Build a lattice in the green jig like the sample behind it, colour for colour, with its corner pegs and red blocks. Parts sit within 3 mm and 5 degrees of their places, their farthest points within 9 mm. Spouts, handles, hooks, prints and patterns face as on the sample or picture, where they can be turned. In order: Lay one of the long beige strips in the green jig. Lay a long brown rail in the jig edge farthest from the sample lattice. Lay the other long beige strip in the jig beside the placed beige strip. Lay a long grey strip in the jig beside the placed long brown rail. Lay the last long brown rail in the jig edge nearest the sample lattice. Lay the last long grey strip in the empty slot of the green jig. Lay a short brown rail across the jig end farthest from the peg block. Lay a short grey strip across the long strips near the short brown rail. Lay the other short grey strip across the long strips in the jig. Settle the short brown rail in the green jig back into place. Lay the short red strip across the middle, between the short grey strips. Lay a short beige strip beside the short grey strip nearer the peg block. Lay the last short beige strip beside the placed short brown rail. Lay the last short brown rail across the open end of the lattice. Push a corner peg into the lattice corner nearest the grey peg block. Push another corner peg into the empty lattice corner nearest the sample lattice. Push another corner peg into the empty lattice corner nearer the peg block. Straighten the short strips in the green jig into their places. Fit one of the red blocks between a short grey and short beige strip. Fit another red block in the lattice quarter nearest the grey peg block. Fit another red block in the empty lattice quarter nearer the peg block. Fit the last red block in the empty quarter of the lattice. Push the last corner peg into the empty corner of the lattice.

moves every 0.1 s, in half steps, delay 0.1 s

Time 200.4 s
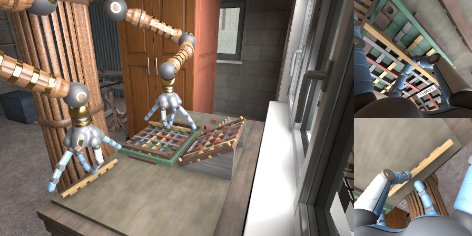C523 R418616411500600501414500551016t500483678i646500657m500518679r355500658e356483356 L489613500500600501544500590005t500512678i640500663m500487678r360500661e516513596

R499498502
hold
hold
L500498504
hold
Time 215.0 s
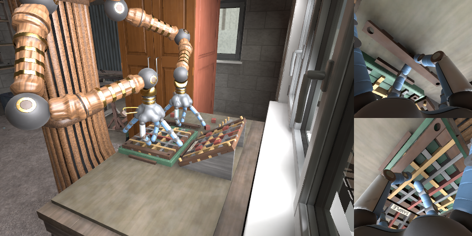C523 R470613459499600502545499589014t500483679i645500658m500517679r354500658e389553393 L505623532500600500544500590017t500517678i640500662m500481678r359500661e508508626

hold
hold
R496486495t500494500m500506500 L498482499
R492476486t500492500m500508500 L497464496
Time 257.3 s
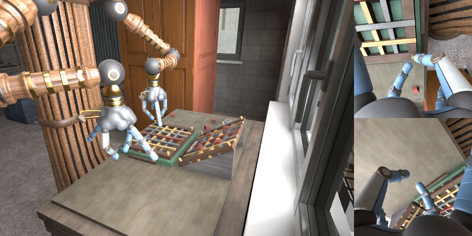C523 R448599412500600500545500589030t500476679i646500657m500525679r354500658e351529374 L469609523500600501403501476020t500520678i644500659m500480679r365500667e491538624

L529480564500512500500e505442565
L540490581500514500500r494500495e496430585
L545496591499514502500e483426593
L548500595499514502500e476424594
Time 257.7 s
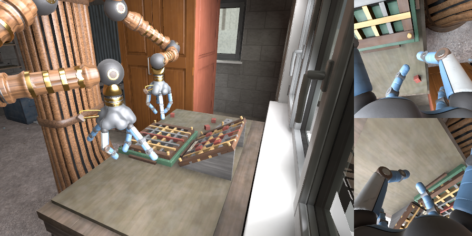C523 R447599413500600500545500589030t500476679i646500657m500525679r354500658e351529374 L478606540500600501401500486033t500526678i646500657m500474679r363500665e490522642

L545500596500514500500r495500496e473422586
L546502594500514500500r495500496e469424577
L544508590500514500500r495500496e467430568
L537524578500512500500r495500495e471450548
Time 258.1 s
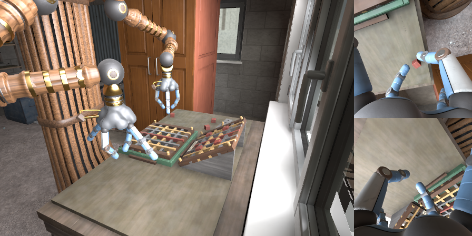C523 R447599413500600500545500589030t500476679i646500657m500525679r354500658e351529374 L488607561500600500400500497033t500526678i646500657m500474679r358500661e483505660

L529534559500512500500
L517538535500508500500r496500496
L507534513r497500497
L501518503r497500497
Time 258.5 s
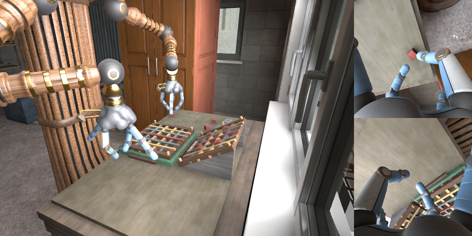C523 R447599413500600500545500589030t500476679i646500657m500525679r354500658e351529374 L492614569500600500400500503033t500526678i646500657m500474679r358500662e479502664

hold
L497500501r497500497
Lr494500495
hold
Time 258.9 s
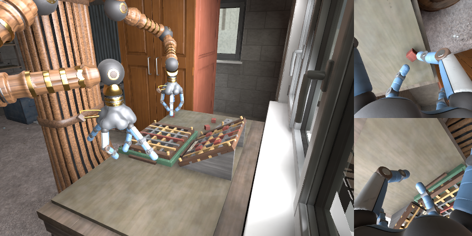C523 R447599413500600500545500589030t500476679i646500657m500525679r354500658e351529374 L492615569500600500400500503033t500526678i646500657m500474679r361500663e479503664

Lr495500496
L498498499r497500497
hold
L498500499
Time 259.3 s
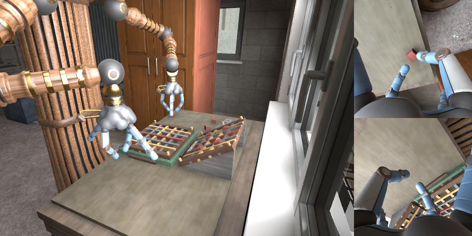C523 R447599413500600500545500589030t500476679i646500657m500525679r354500658e351529374 L492615569500600500400500503033t500526678i646500657m500474679r355500658e479503664

L498500499
hold
hold
R507502513t500501500m500499500
R516504529t500507497i498500502m500491496r501500501
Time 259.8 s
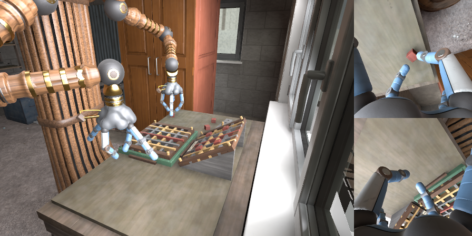C523 R448599414500600500545500589029t500476679i646500657m500525679r354500658e352529374 L492615569500600500400500503033t500526678i646500657m500474679r354500657e479504664

R532508550t500502500i500500501m500498500r500500499
R543512567498498499500t500503499i499500501m500495498r500499500
R550514578t500511495i497500503m500485492r503500502e584544521
R554514585500498500500t500501500i500500499m500499500r498500498e589548529
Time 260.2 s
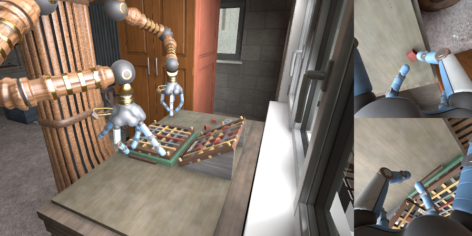C523 R455602425500600500545500589019t500480678i644500659m500519677r357500660e362534375 L492615569500600500400500503033t500526678i646500657m500474679r354500657e479504664

R556514588t500506497i499500500m500492496r500500499
R555514587t500493504i503500497m500509506r494500495
R556516586501498498500r497500497
R555518583r495500496
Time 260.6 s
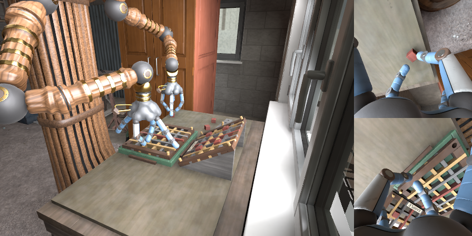C523 R468605444499600500544500590014t500482677i644500658m500516676r359500662e382544382 L492615569500600500400500503033t500526678i646500657m500474679r354500657e479504664

R550520575r495500496
R540522563499498497500r495500496
R525524541r497500497
R510526519
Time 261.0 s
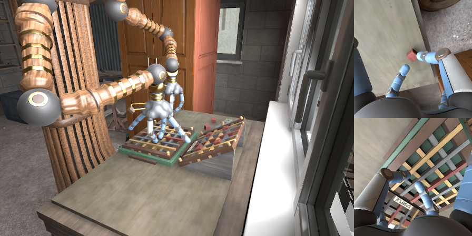C523 R479611460499600499543501590022t500479679i646500657m500521679r355500659e400550393 L492616569500600500400500503033t500526678i646500657m500474679r354500657e479504664

R502522505r498500498
R498516499 L496498498
R497514496
R497514496 L498502499500502500500
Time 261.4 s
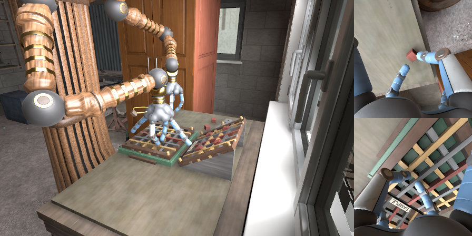C523 R479614461500600500543500590022t500479679i646500657m500521679r356500660e400551394 L492615569500600500400500503033t500526678i646500657m500474679r354500657e479504664

R497514496 L498512499
R497518496 L497522496500502500500
L497526496
L498524499
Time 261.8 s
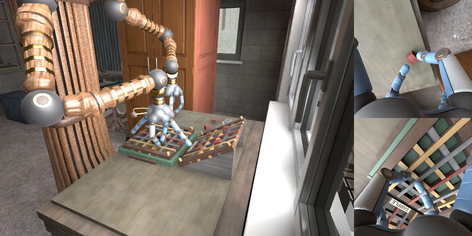C523 R479615461500600500543500590020t500480678i646500657m500520678r356500659e400551394 L492619569500600500400500504033t500526678i646500657m500474679r354500657e479505663

Rm500502501 L498514499
hold
hold
Rt500498502m500502502
R498516499
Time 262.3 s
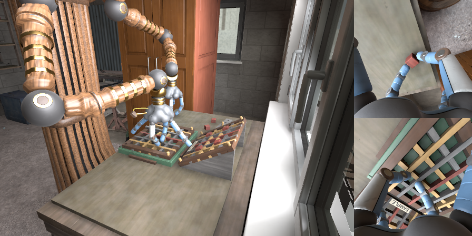C523 R479615461500600500543501590020t500480678i646500657m500520678r356500659e400551394 L492622569500600500400500504033t500526678i646500657m500474679r354500657e479508663

hold
Rt500497502
L499498497
Rm500503503
Rt500497502
hold
Rt500497502
R497512496m500505503 L498494499
